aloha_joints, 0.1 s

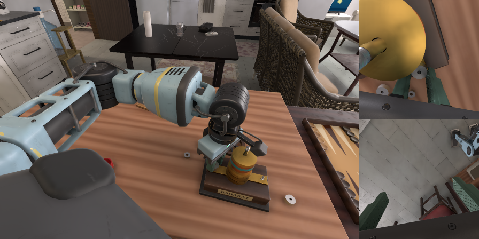R joints 136 34 56 132 63 97 8, 14 -527 1052, 0 0 -100, 0 100 0, 110. L joints 110 39 -85 112 -96 93 -27, 462 153 878, 0 1 -100, -98 18 0, 25. Torso joints 385. Base. Head 40 42. Camera 187 53 1294, 57 47 -67, 64 -77 0
[1.919, 0.676, -1.480, 1.958, -1.684, 1.619, -0.480, 0.22, 2.382, 0.598, 0.981, 2.308, 1.106, 1.685, 0.131, 1.00, 0.385, 0.000, 0.000, 0.000, 0.692, 0.734]

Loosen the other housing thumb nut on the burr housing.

[1.894, 0.683, -1.449, 1.969, -1.702, 1.626, -0.009, 0.00, 2.382, 0.598, 0.981, 2.308, 1.106, 1.685, 0.131, 1.00, 0.385, 0.000, 0.000, 0.000, 0.690, 0.734]
